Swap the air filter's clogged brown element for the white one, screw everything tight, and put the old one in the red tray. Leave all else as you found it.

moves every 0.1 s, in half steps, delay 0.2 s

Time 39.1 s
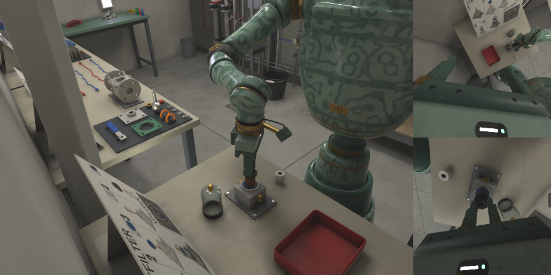C534 R520624393500600500465500406023e507572465 L563508331462592491503511599110e603482401

R500500500500378500500
R500500500500378500500e508518500
R502500500500378500500
R502500500500378500500
R502500502502378500500
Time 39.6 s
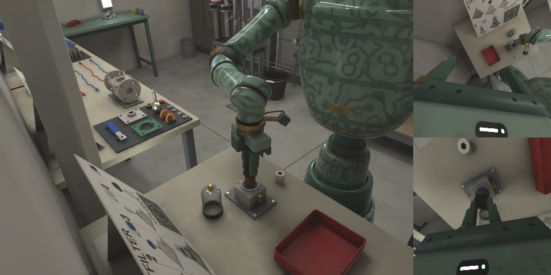C534 R520624393500600500561500421023e508575465 L563508331462592491503510599110e603482401

R502500502502378500500e512516500
R502500502502376500500
R502500502502376500500
R502500502502378500500
R502500502502378500500e512514498
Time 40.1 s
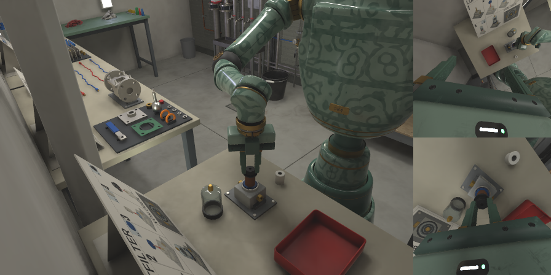C534 R520624393500600499598501520023e510579465 L563508331462592491503511599110e603482401

R502500502502378500500
R502500502502378500500
R502500502502378500500e510514498
R502500502502378500500
R502500502502378500500
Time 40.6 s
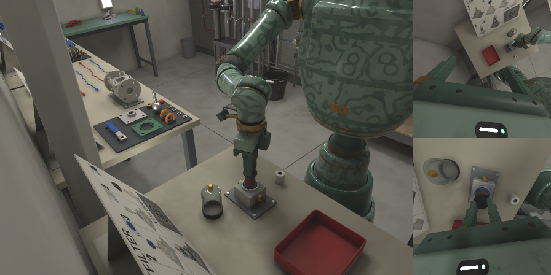C534 R520624393500600499525501597023e513582465 L563508331463592491503511599110e603482401

R502500502502376500500e512510498
R502500502502376500500
R500500502502378500500e512512496
R500500502502378500500
R500500502502378500500
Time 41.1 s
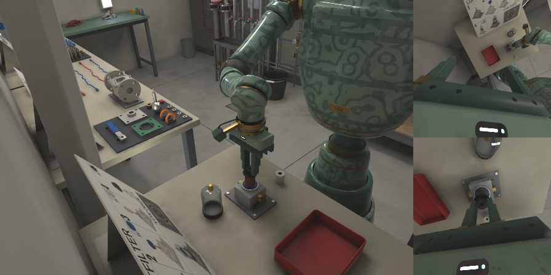C534 R520624393500600499424501565023e515585464 L563508331462592491503510599110e603482401

R500500502502378500500e514510496
R500500502502378500500
R502500502502378500500
R502500502502386500519e512510496
R502500502502426500500
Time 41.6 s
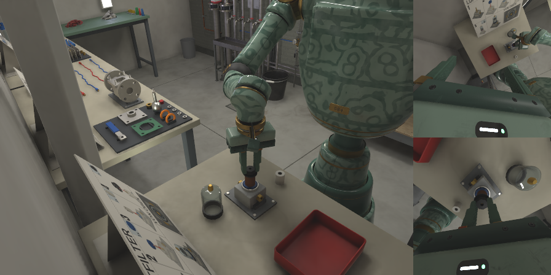C534 R520624393500600500408500461023e518588464 L563508331462592491503510599110e603482401

R500498502500478500500
R500498500500544500500
R500498500500594500500
R500500500500618500500e492490500
R500498500500622502500
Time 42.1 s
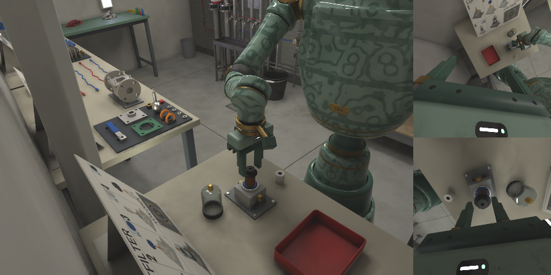C534 R520624393500600500408500461042e518588463 L563508331462592491503511599110e603482401

R502498500500622502500
R502498500498624502500e490492502
R500500500498624500500
R500500500500622500500
R500498502500622500500
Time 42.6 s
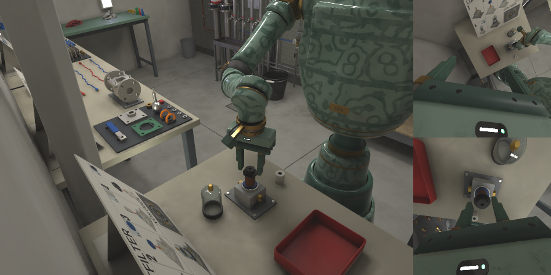C534 R520624393500600500425500566042e516585464 L563508331462592491503510599110e603482401

R502498502500622500500e490490502
R500498500500622500500
R500500500500622502500
R500500500500624502500e492490500
R500498500500622500500
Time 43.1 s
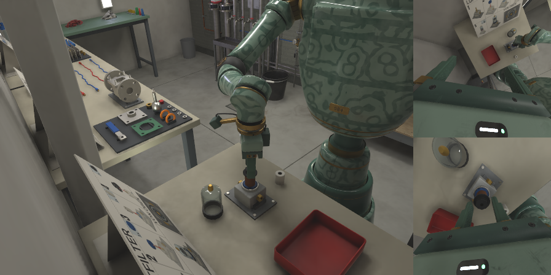C534 R520624393500600500526500597042e513582464 L563508331462592491503511599110e603482401

R502498502500622500500
R500498502500622500500
R500498500498622500500e492490502
R500500500500622500500
R502498500500622500500
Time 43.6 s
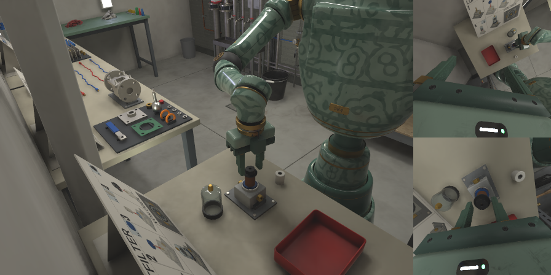C534 R520624393500600500598500519042e510578465 L563508331462592491503511599110e603482401

R500498500500624502500
R500498502500624502500e494490500
R500498502498622500500
R502500502498622500500
R500500500500622500500
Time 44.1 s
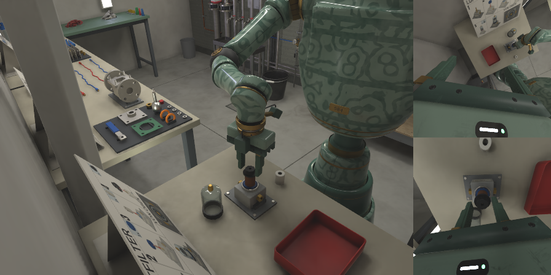C534 R520624393500600500560500420042e508575465 L563508331462592491503510599110e603482401

R500498500500622500500
R500498500500614500473e494490500
R500498500498574500500
hold
R502500500500504500500
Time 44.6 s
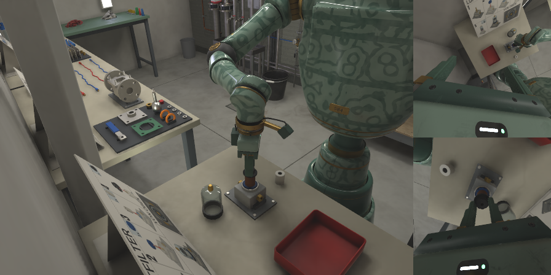C534 R520624393500600500467500406023e506572465 L563508331462592491503510599110e603482401

hold
hold
hold
R502500500500450500500
R500500500500400500500
R500500500500378500500
